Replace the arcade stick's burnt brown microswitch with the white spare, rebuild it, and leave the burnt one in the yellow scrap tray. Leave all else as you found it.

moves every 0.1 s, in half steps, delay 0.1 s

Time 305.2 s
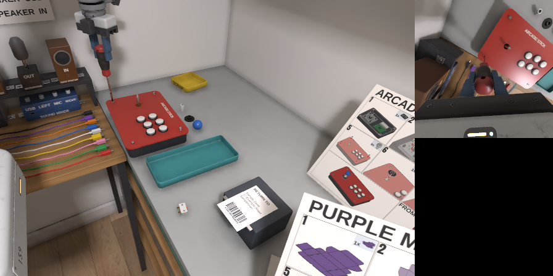C539 R424588448500600500592500461031e413484367

hold
R500494500
R500488500500510500500
R500488500500550500500
R500494500500592500500
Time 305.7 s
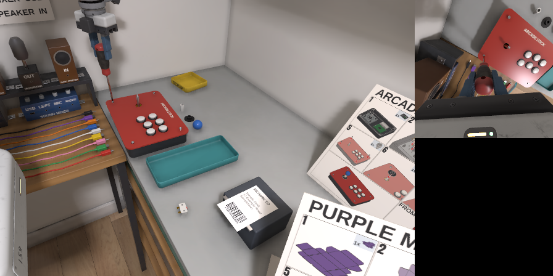C539 R424587448500600500591500460031e412483367

R502498500500612502500
R502500500500616502500
R502498498500616500500
R500498498500616500500
R500498498500616500500
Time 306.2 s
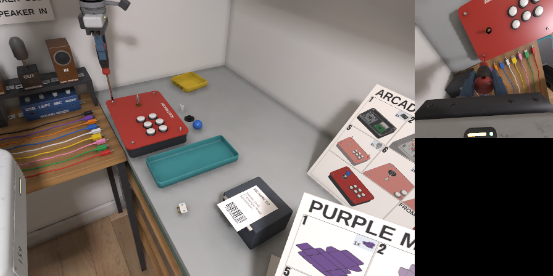C539 R425586448500600500507500400031e413483367

R500500498500616502500
R500500500500614502500
R500500498500616500500
R500498498500616500500
R498498498500616502500
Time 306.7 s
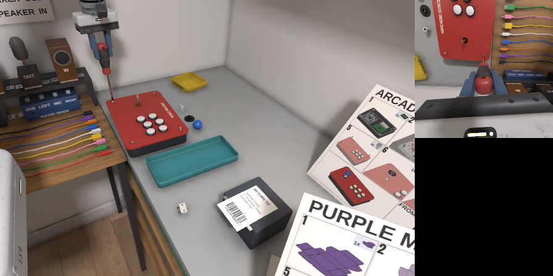C539 R425586448500600500415500447031e413483367

R498498500500616502500
R498500500500616502500
R498500500500616502500
R500500498500616502500
R500498500500616500500
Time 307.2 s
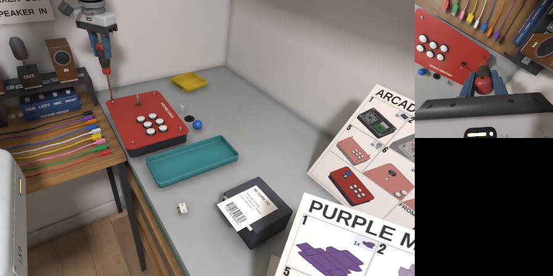C539 R424586448500600500414500550031e413483366

R498498500500616500500
R498498500500616502500
R500500500500616502500
R500500500500616500500
R498500502500608500500
